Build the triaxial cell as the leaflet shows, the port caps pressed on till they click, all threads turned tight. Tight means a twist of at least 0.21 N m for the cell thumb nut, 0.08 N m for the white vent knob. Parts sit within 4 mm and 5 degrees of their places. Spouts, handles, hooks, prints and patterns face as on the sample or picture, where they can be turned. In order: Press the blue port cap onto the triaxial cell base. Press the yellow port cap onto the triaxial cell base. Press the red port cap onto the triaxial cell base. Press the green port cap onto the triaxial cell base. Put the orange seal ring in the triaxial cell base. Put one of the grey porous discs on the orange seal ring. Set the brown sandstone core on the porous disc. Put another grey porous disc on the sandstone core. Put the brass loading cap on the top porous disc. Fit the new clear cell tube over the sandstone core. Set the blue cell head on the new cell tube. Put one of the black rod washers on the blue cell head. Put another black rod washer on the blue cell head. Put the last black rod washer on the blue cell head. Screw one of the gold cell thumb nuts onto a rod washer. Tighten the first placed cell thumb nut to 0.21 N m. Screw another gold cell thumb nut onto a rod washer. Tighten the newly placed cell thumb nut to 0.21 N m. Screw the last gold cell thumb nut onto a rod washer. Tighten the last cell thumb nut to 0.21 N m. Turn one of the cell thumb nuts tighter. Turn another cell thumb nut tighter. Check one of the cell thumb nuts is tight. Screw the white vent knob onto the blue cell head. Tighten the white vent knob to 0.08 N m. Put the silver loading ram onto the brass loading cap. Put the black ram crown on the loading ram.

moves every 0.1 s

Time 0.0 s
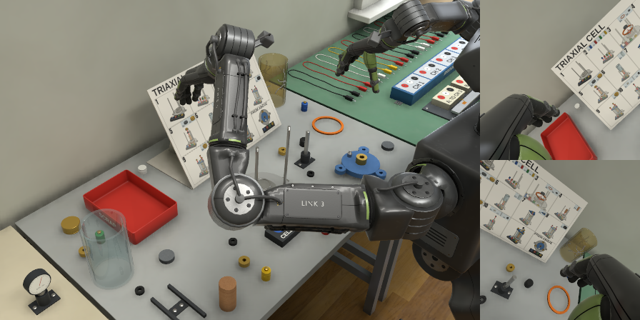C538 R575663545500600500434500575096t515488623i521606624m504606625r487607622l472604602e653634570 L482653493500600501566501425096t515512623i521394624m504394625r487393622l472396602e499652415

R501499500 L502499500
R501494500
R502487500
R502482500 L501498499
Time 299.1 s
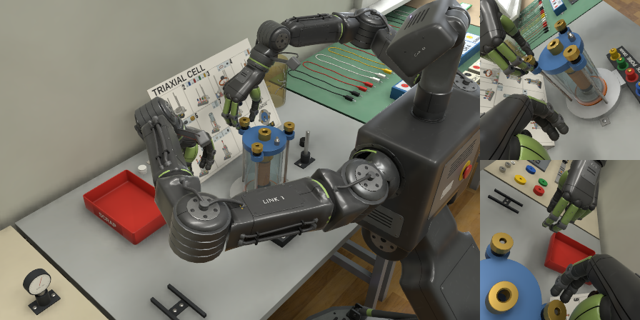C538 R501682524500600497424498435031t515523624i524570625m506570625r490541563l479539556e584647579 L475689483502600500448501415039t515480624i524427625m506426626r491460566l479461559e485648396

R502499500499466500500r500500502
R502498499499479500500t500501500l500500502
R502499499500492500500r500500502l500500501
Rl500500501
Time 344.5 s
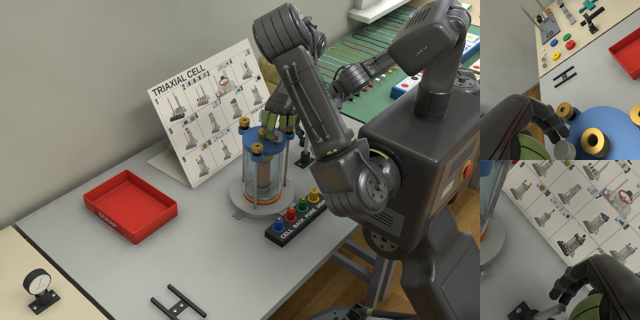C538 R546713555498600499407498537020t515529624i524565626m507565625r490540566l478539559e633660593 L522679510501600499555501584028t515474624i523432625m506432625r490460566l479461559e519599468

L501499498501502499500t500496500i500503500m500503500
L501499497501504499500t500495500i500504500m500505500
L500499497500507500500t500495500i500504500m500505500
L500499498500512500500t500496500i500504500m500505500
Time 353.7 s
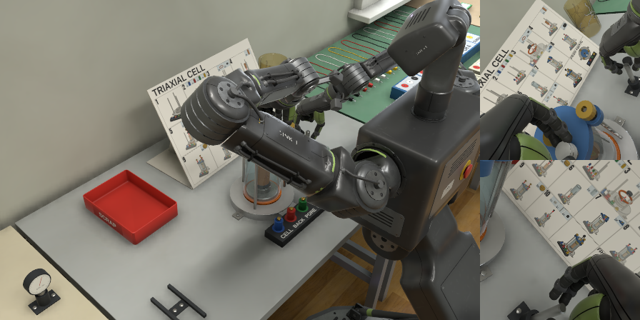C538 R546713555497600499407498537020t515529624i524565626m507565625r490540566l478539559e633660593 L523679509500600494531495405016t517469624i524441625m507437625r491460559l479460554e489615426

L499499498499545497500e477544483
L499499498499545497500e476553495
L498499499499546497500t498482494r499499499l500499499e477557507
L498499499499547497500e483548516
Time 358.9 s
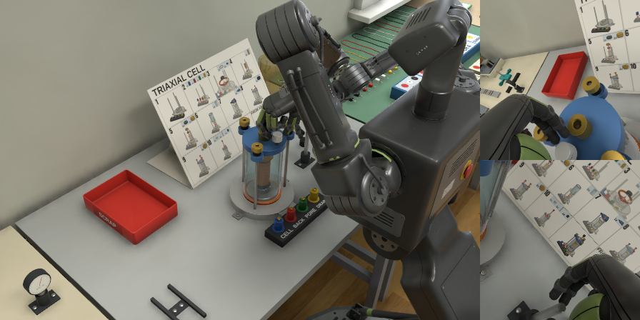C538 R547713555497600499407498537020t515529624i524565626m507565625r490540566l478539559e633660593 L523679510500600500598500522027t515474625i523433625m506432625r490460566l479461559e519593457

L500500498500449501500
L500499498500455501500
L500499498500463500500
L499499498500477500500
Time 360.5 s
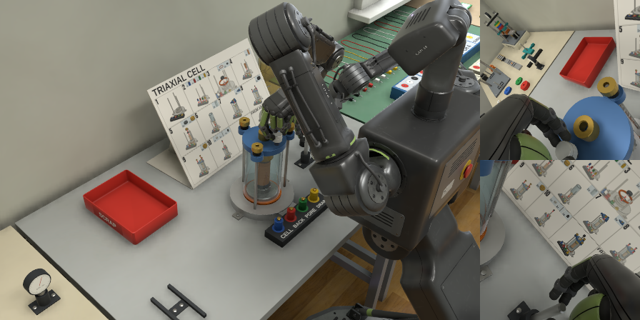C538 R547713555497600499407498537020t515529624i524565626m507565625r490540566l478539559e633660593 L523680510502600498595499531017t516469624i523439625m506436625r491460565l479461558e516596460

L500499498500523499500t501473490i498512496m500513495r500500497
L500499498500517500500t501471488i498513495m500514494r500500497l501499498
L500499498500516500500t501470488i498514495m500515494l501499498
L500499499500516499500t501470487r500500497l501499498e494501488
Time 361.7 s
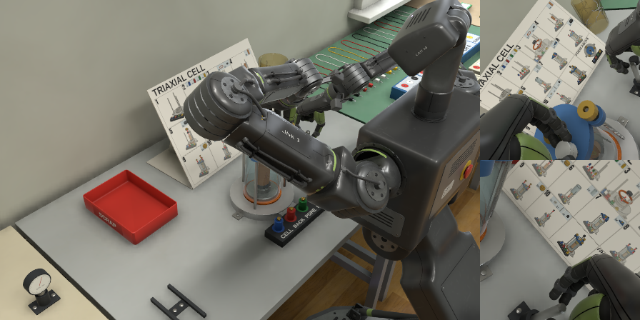C538 R546713555498600499407498537020t515529624i524565626m507565625r490540566l478539559e633660593 L523680509499600495536496407015t517468624i524440625m506437625r490459557l478459551e490614427

L500499498499544497500r499499499
L500499499499541497500e480540489
L500499499500539497500
L500499499499534498500
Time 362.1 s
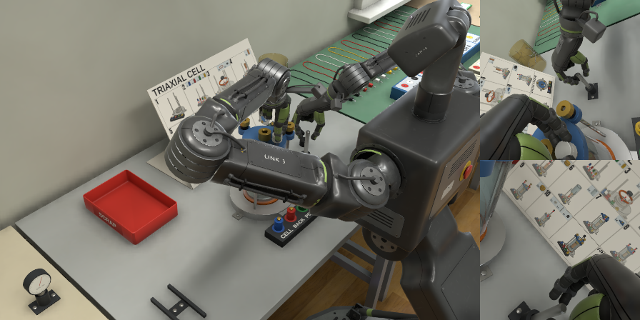C538 R546713555498600499407498537020t515529624i524565626m507565625r490540566l478539559e633661593 L523680509498600496474496403015t516468624i524440625m507437625r490458556l478458551e482630421

L500499499499528498500
L500499499499521498500
L500499499499516499500
L500499499499514499500
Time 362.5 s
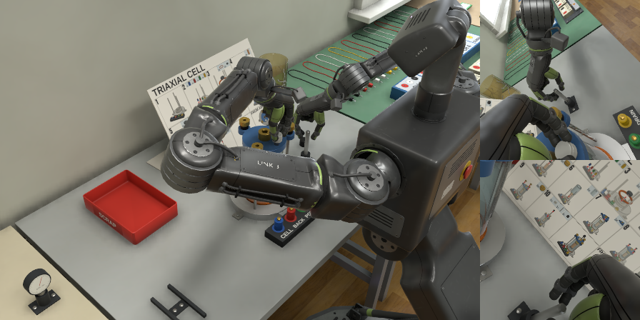C538 R546713555498600499407498537020t515529624i524565626m507565625r490540566l478539559e633661593 L523680509498600497444496418015t516468624i524440625m507437625r490458556l478458551e480636423

L500499500499514499500
L500499500499514499500e498503510
L500499499499514499500
L500499499499514499500
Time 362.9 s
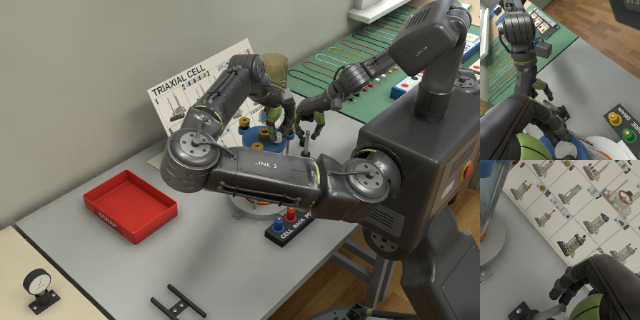C538 R546713555498600499407498537020t515529624i524565626m507565625r490540566l478539559e633660593 L522680509498600497427496431015t516468624i524440625m507437625r490458556l478458551e479638426

L500499500498513499500
L501499500498513499500
L501499499499514500500
L500499499499514500500
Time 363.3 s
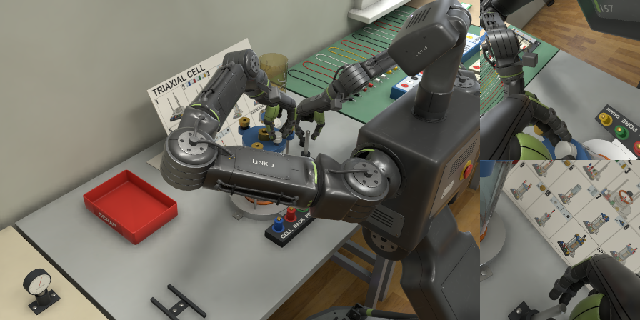C538 R546713555498600499407498537020t515529624i524565626m507565625r490540566l478539559e633660593 L522680509497600497415496448015t517468624i524440625m507437625r490458556l478458551e478640431

L500499500499514499500t498473489i498510496m499514494r500499500e500501512
L501499499499514499500t499471488i498512496m499515494
L501499499499514500500t498470487
L501499500499514500500
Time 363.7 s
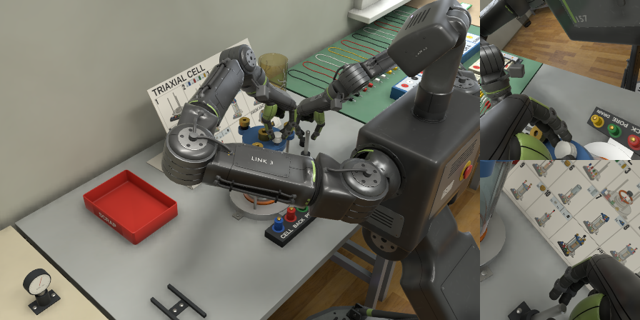C538 R546713555498600499407498537020t515529624i524565626m507565625r490540566l478539559e633661593 L522680509497600498406497467015t517468624i524440625m506437625r490457556l478458551e478641435

L501499499499514500500
L501499499499511500500
L501499499499507500500
L501499499500505500500
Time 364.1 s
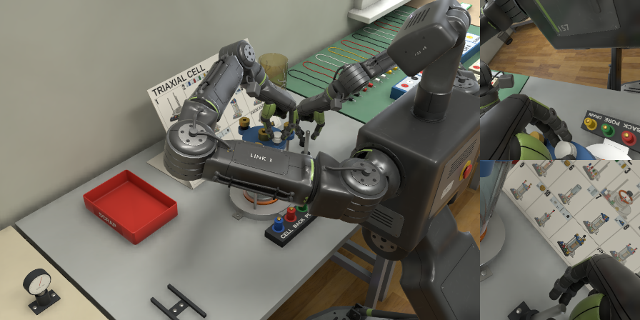C538 R546713555498600499407498537020t515529624i524565626m507565625r490540566l478539559e633660593 L522680509497600497402497482015t517468624i524440625m506437625r490457556l478458551e478643440

L501499499500498500500
hold
hold
hold
hold
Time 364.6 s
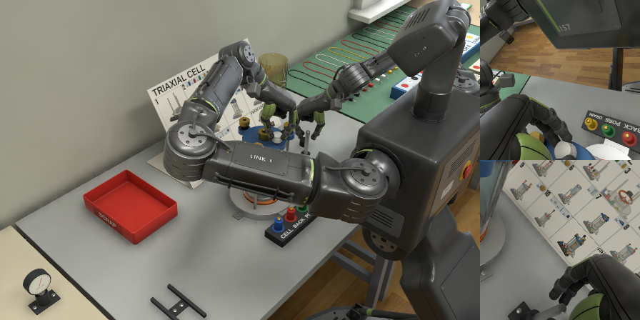C538 R546713555498600499407498537020t515529624i524565626m507565625r490540566l478539559e633660593 L522680508497600497402497480015t517468624i524440625m506437625r490457556l478458551e478643439

L501499499500505500500
L500499499500508500500
L500499499500509500500
L501499499499509500500
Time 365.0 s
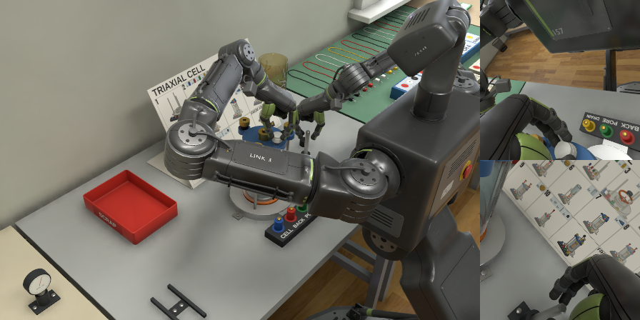C538 R546713555498600499407498537020t515529624i524565626m507565625r490540566l478539559e633661593 L522680508498600498401497489015t517468624i524440625m506437625r490457556l478458551e478643441

L501499499499507500500
L501499499500505500500
L501499499500504500500t496470487
L501499499500504500500
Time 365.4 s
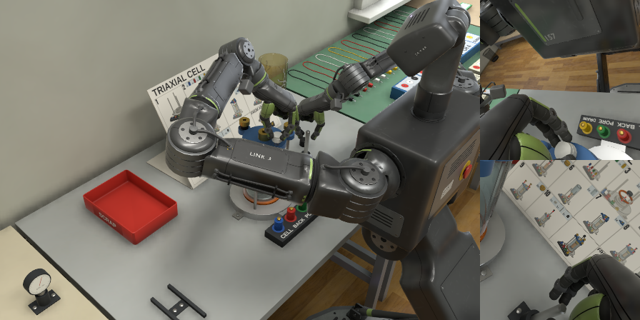C538 R546713555498600499407498537020t515529624i524565626m507565625r490540566l478539559e633660593 L522680508498600497400498497015t517468624i524440625m506437625r490457556l478458551e478644444

L501499499500504500500
L501499499500503500500
L501499499500499500500
hold
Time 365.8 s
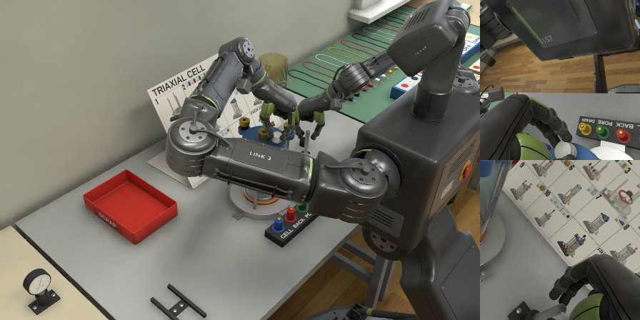C538 R546713555498600499407498537020t515529624i524565626m507565625r490540566l478539559e633660593 L522680508498600498400498499015t517468624i524440625m506437625r490457556l478458551e478644444

hold
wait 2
Rt500505500i500494500m500495500 Lt497479492i498508497m500510496
L501498499t498494498i499502499m500503499
Rt500505500i500494500m500494500 L501497499t500501500i500499500m500499500
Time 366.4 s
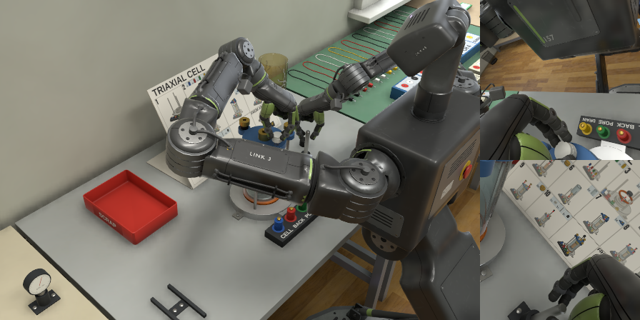C538 R546713555498600499407498537013t515532624i524560626m507561626r490540566l478539559e633660593 L522680508498600498400498498016t517469624i524440625m506437625r490457556l478458551e478644444

Rt500504500i500494500m500494500 Lt500503500i500497500m500497500
Rt500504500i500494500m500495500 L500497499t500505500i500494500m500495500
Rt500504500i500493500m500494500 L500496499t498510500i500489500m500489500r500502503l500501501
Rt500504499i499497499m500498499 L500490498t498508500i500491500m501493500r500502507l501502505
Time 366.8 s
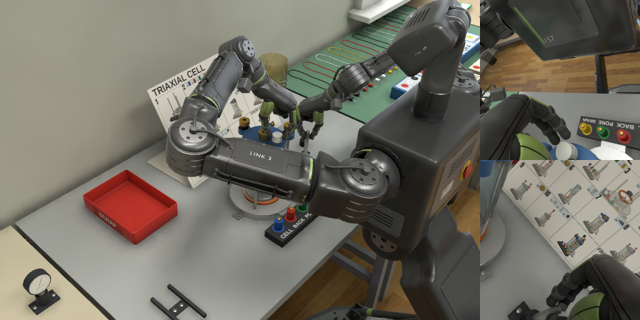C538 R546713555498600499407498537005t515535625i524554626m507556626r490540566l478539559e633660593 L522679508498600498400498499028t517475625i524433625m506431625r490458557l478458551e478644444

Rt501512496i499495497m499495497r500500497l501500498 L497485495500499500500t498504500i500495500m501497500r500501505l500502504
Rt502519492i498493495m499492494 L486486482501494500500r500500503l501502506
Rt502517493i498494496m499492495r500500497l501500497 L474490468501488500500r500500502e496501453
Rt501512496i499497498m500493497r500500497 L468494459501486500500m500501500l501501504e499503445
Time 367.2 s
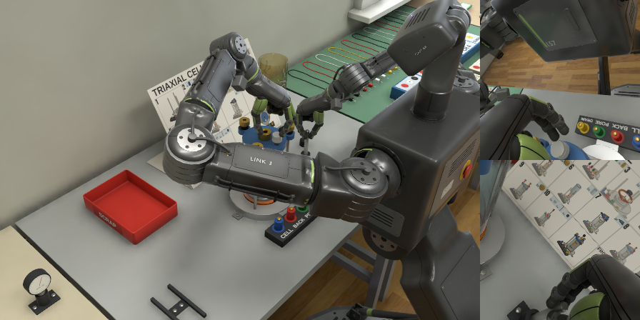C538 R547713555498600499407498537001t515538623i524552625m506557625r490540564l479539557e633661593 L516674501498600498401498490036t515479625i524428625m507427625r490459562l479461557e477643433

Rt501510496m500492496r500500497l500500498 L467496457501485500500r500500502e503506443
R500496499i499496498r500500497l500500498 L466497458501485500500r500500502
R501494500r500500497l500500498 L467497459501485500500r500500502
R501489500 L468497460501486500500
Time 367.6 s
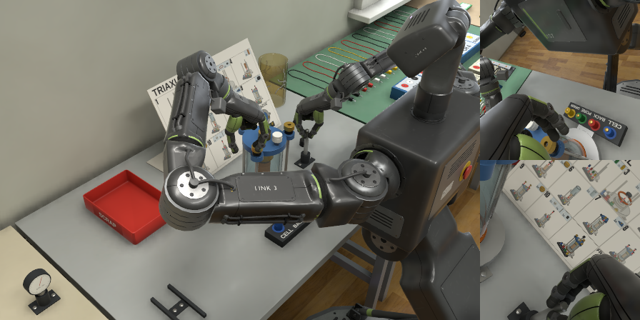C538 R546712555498600499407498537002t515538623i524553624m506557625r490540560l479539555e633660593 L502672483499600501405500467036t515479625i524428625m507428625r490459565l479461560e480647409

R501481499i499496499m499492497r500501497l500501498 L471497463501487500500
R500466499 L478497472500490500500
R501454500t500513496i499495498m499491496l500501498 L486498482500493500500
R501448501t500514495i498494497m500490495r499501499e500471497 L494498492
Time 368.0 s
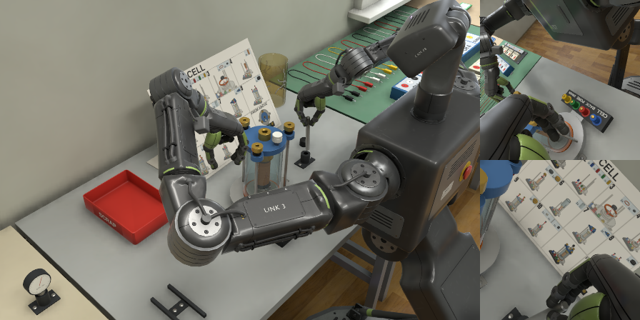C538 R546699555497600499407498537001t516538623i524553625m506556625r490541557l479540552e633654593 L491672470500600502412501453036t515479625i524428625m507428625r490459565l479461560e485651395

R501447501t500516494i498493497r499501499l500501499 L499499498
R501446499m500489495l500501499
R499446497r500501499
R494448491t500516494
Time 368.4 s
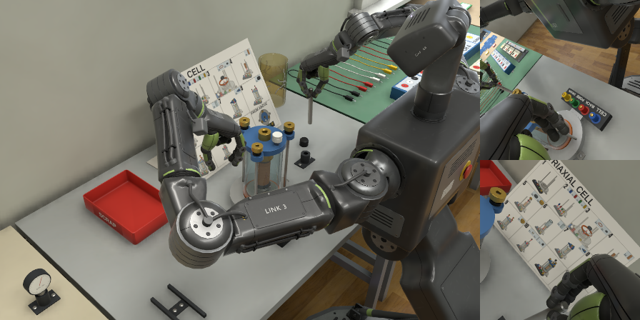C538 R546675554497600499407498536001t516538623i524553625m506556625r490542556l478542551e632642591 L491672469500600502412501452036t515479625i524428625m507428625r490459565l479461560e485651395

R488453484
R479463474e465470490
R472473466e457469485
R469483462
